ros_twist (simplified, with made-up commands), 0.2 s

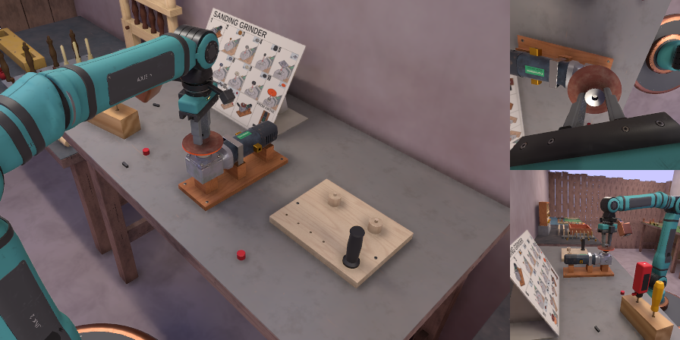R 397 381 182, 0 0 -100, -54 -84 0, 33. Base. Camera 341 -538 810, 16 76 -63, 98 -20 0

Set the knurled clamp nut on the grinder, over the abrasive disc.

twist: {linear: {x: 0.001, y: 0.002, z: -0.001}, angular: {x: -0.03, y: 0.03, z: -1.82}}
gripper: {position: 0.044}
cmd_vel: {linear: {x: 0.000, y: 0.000}, angular: {z: 0.00}}
